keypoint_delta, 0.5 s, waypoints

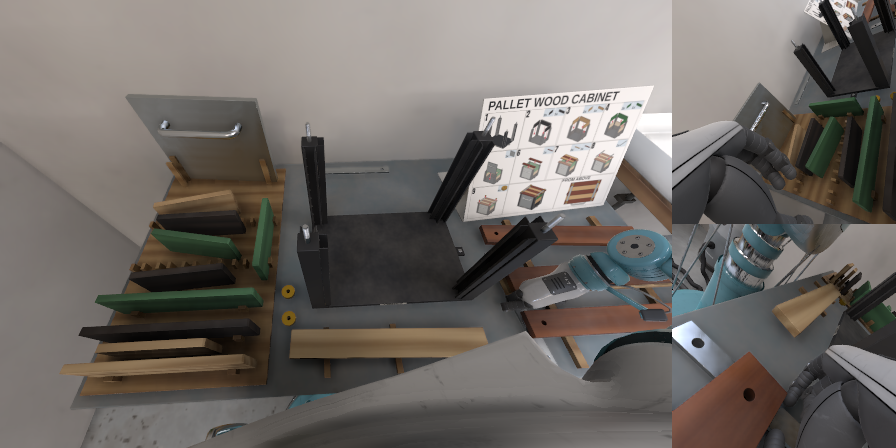R 403 560 162, 3 100 3, -99 3 -14, 17, tips 17 24 107, 17 67 109, 6 45 64. L -504 212 103, 0 100 1, -56 0 -83, 37, tips 15 -21 124, 24 -73 126, 6 -73 125. Base. Head -16 56. Camera 553, 0 82 57, 100 0 0

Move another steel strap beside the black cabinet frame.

R500479501518499502482500498t497487506i497516506m500499509 L500500500497500496503500504t500500500i500500500m500500500 E501500
